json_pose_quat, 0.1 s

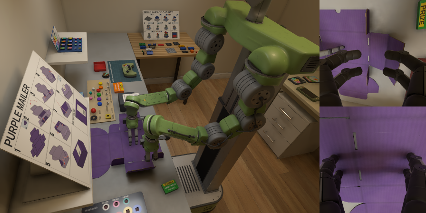R 484 -102 795, 1 0 -100, 0 100 0, 126, tips 18 -74 146, 18 74 147, -18 74 147, -18 -74 147. L 435 127 921, 0 -16 -99, 0 99 -16, 39, tips 19 27 131, 18 -27 130, -18 -27 130, -18 28 130. Base. Camera 607 677 1767, -25 -69 -68, -96 24 11
{"right": {"position": [0.484, -0.102, 0.795], "rotation": [0.003, 0.001, 1.000, 0.001], "gripper": 0.126, "thumb": [0.018, -0.074, 0.146], "index": [0.018, 0.074, 0.147], "middle": [-0.018, 0.074, 0.147], "ring": [-0.018, -0.074, 0.147]}, "left": {"position": [0.435, 0.127, 0.921], "rotation": [0.001, -0.001, -0.997, 0.082], "gripper": 0.039, "thumb": [0.019, 0.027, 0.131], "index": [0.018, -0.027, 0.130], "middle": [-0.018, -0.027, 0.130], "ring": [-0.018, 0.028, 0.130]}, "base": [0.000, 0.000, 0.000]}

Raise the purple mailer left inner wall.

{"right": {"position": [0.480, -0.103, 0.785], "rotation": [0.000, 0.000, 1.000, -0.003], "gripper": 0.117, "thumb": [0.018, -0.068, 0.148], "index": [0.018, 0.069, 0.148], "middle": [-0.018, 0.070, 0.147], "ring": [-0.018, -0.069, 0.148]}, "left": {"position": [0.439, 0.126, 0.919], "rotation": [0.003, -0.001, -0.997, 0.078], "index": [0.018, -0.028, 0.130], "middle": [-0.018, -0.028, 0.130]}}
